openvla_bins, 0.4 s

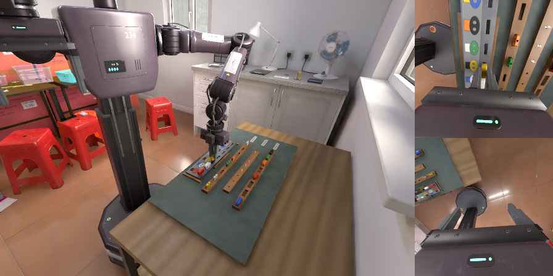R -310 -89 357, -3 86 51, -75 31 -58, 110. L 26 72 807, -3 86 51, 83 30 -46, 11. Base. Camera 536, 3 -86 -50

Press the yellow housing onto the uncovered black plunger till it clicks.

128 128 128 128 128 128 255 128 135 132 128 128 128 0 128 128 128
